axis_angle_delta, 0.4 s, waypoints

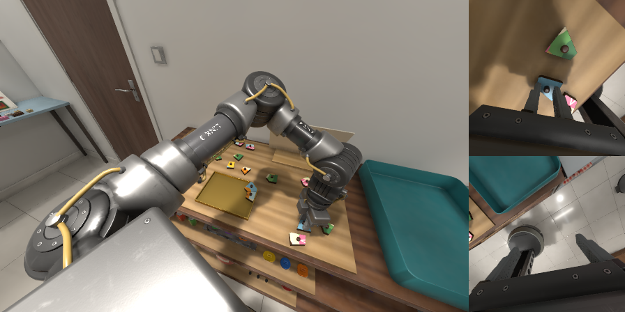R 421 -426 321, 0 0 -100, 0 -100 0, 110. L 486 48 38, 0 0 -100, -78 -63 0, 24. Base. Head 41 39. Camera 115 55 567, 59 50 -64, 65 -76 0

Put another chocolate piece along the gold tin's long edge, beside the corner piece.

right position: 0.0 0.0 0.0
left position: 0.0 0.0 0.0; rotation: -0.46 -0.86 0.23 0.1; gripper: 0.8
base: 0.0 0.0 0.0
